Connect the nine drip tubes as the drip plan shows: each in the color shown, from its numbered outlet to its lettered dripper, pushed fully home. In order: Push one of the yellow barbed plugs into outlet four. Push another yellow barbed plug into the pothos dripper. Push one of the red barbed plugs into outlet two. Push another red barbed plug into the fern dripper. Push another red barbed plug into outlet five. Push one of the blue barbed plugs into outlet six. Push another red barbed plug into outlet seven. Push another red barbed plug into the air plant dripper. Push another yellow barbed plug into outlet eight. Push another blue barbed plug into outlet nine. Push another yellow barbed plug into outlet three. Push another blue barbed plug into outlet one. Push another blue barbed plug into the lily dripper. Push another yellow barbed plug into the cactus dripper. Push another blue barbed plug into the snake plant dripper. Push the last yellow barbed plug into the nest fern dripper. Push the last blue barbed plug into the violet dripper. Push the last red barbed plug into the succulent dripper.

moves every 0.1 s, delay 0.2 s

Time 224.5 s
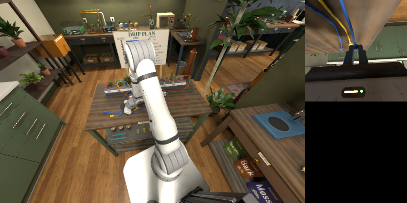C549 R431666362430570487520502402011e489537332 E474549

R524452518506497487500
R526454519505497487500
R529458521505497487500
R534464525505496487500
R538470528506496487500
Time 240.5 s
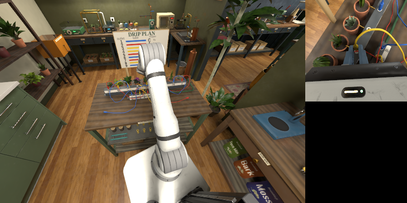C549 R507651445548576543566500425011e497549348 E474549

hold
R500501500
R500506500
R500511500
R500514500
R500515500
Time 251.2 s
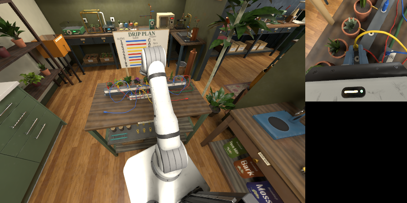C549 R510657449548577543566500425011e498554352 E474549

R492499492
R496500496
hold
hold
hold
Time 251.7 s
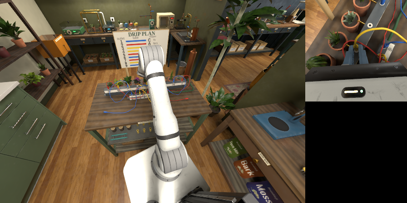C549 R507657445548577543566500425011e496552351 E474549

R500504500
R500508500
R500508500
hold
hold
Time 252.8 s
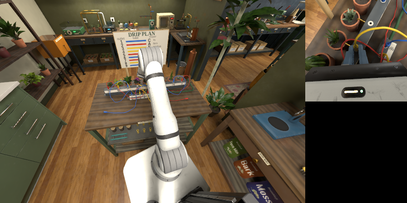C549 R506660446549576544566500425011e495554353 E474549

R500512500
R500507500
R500502500
R500501500
hold
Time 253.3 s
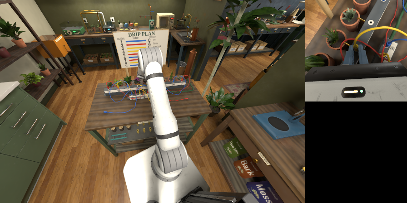C549 R506661446549576543566500425011e495554352 E474549

hold
R500501500500500500510
R500501500500500500509
hold
hold
hold
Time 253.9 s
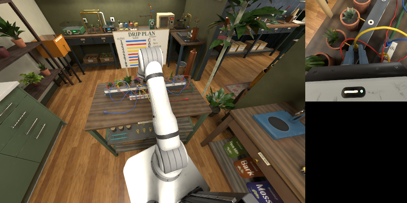C549 R506661445549576543566500425018e495554352 E474549

hold
hold
hold
R495489495
R490476490499500501500
R483462484498502506500
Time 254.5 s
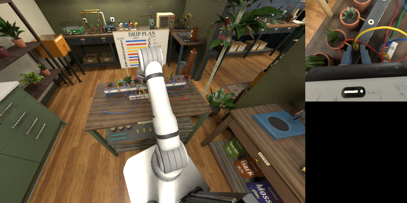C549 R506660445549576543566500425020e495553351 E474549

R479456481496505512500
R475454480495507516500
R472455478494507518500
R466462474494507518500
R461470469493507518500
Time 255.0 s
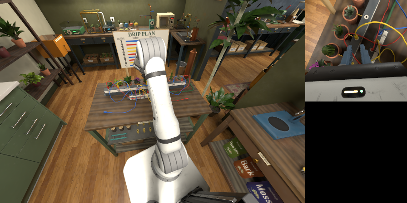C549 R495639436535587534559508420020e497540338 E474549

R457480466493507518500
R455487465494508518500
R454493464494508518500
R453496463493507518500
R453498464493507518500
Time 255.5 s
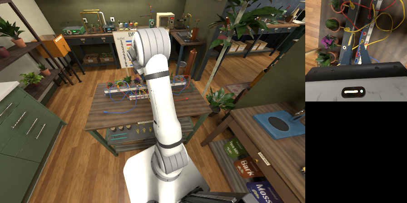C549 R474629419511597523544516412020e496532327 E474549

R454499464494507518500
R453501463494508518500
R453501463494508518500
R454504464493507519500
R455506464493507519500
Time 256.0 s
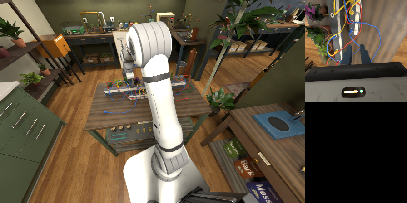C549 R450628401483598513528518405020e495527319 E474549

R455513465493508518500
R456518466494508518500
R459527468494507518500
R463533471494507518500
R469540476494507518500
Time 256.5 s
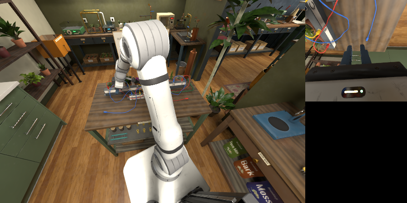C549 R428636384455589508510514401020e492527316 E474549

R474545480494507517500
R480550484494507517500
R484551487494507517500
R488547491496507515500
R491539494497506512500
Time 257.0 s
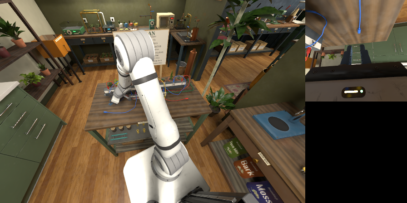C549 R415658374432573506496504400020e482537328 E474549

R495524496498504508500
hold
hold
hold
hold
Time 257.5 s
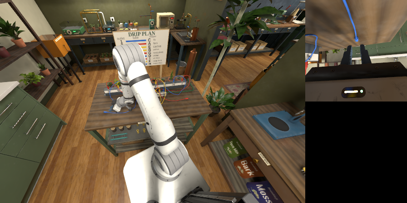C549 R412669372424564508490500401020e477545336 E474549

R489504500
R478507501500499500500
R468512501
R468514502500499500500
R476518501
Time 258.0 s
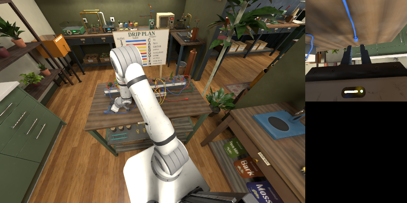C549 R405671373424564507491500400020e472549336 E474549

R486520501
R494518501
R498513500500500500500
hold
R501502500
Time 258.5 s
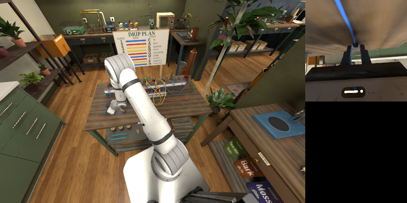C549 R397680373424564507491500400020e465557339 E474549

hold
hold
R501502500500500499480
hold
hold
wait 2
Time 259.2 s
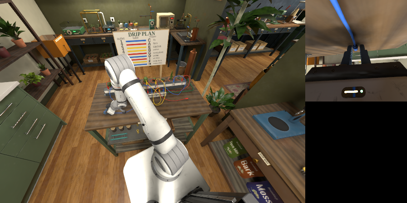C549 R397680373423564507491500400012e465557340 E474549

R500502500
R500495500501499498500
R500483500501499497500
R502468502503497493500
R507458504505494488500
R511455509506492485500
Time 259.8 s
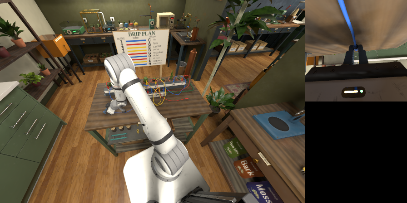C549 R398676373425566506492501400011e468551335 E474549

R514457513506492484500
R516459516506492484500
R517459516507492484500
R518460517507492483500
R521461519507492483500
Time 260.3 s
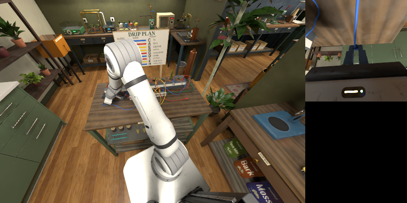C549 R404654379444583505508511401011e477537324 E474549

R524464522507492482500
R528468525507492482500
R531472528507492482500
R533477530507492483500
R534482531507492483500
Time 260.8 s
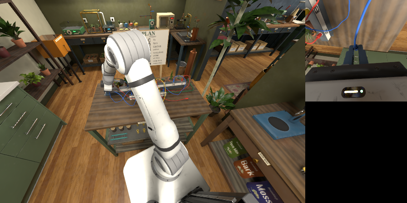C549 R415636390469595510526519405011e482532320 E474549

R535487532507492482500
R536491533507492482500
R537495533507492482500
R537498533507491482500
R537501534507491482500
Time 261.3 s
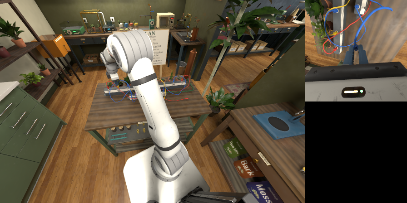C549 R433628406496598520544520413011e483534324 E474549

R537504534507491483500
R536509534507492483500
R535515534507492482500
R531522533506492482500
R526529531506491482500
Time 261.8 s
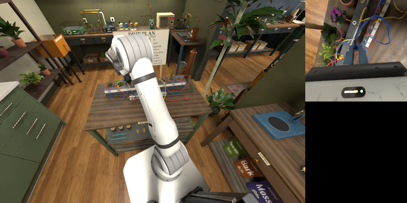C549 R451629424520592533561514422011e483539331 E474549

R520537526507491483500
R513541520507492484500
R506538513505494488500
R502530507503496492500
R501517503
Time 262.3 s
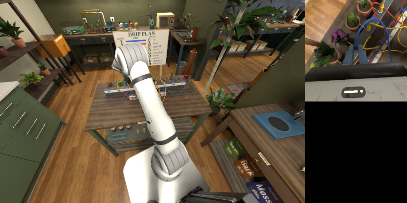C549 R462644437540579547574502433011e477550341 E474549

hold
hold
hold
hold
hold
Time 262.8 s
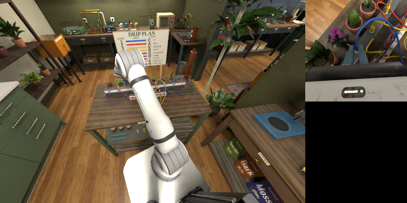C549 R462650438542576549576500435011e476553343 E474549

R500506500
R500512500
R500516501
R501516501
R501514500
R501513499
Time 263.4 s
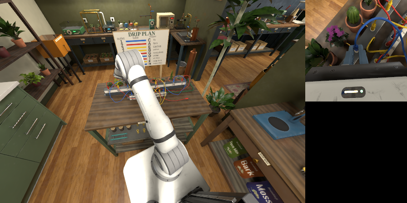C549 R462655439542576549576500435011e475555345 E474549

R500508499
hold
R500504500
hold
hold
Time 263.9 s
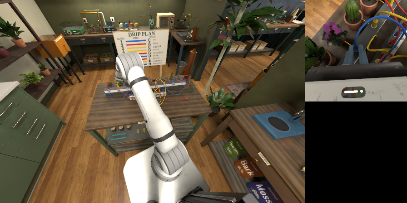C549 R462659439542576549576500435011e474557346 E474549

R500508500
R500513500
R500517500
R500519500
hold
hold
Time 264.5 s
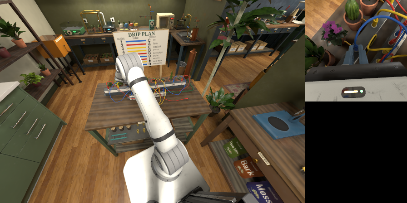C549 R462661439543575550576500435011e473558347 E474549

R500508500
R500503500
R500502500
hold
hold
